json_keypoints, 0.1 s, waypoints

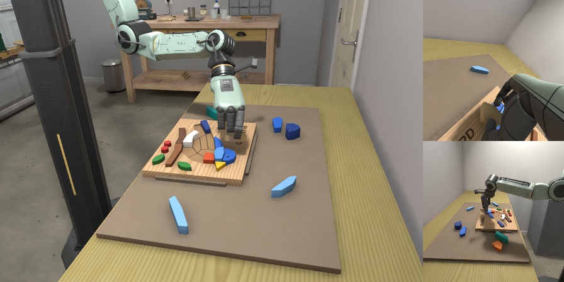R 499 -443 84, 1 -4 -100, 0 -100 4, 19, tips 22 29 129, 23 81 131, 8 54 76, -13 52 67. Base. Camera 390 -1269 509, 5 88 -47, 100 -7 -4
{"arm": {"points": [498.5, -437.9, 203.6, 499.5, -423.1, 83.0, 499.5, -461.9, 84.5], "thumb": [22.3, 29.3, 129.2], "index": [22.9, 80.5, 130.7], "middle": [8.0, 54.0, 75.6], "ring": [-13.4, 51.8, 67.1]}, "base": [0.0, 0.0, 0.000]}

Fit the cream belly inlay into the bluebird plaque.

{"arm": {"points": [482.5, -435.4, 203.7, 483.9, -427.7, 83.3, 479.9, -451.7, 84.2], "thumb": [22.5, 34.9, 126.9], "index": [23.9, 73.2, 127.9], "middle": [8.0, 53.0, 76.3]}, "base": [0.1, 0.0, 0.000]}
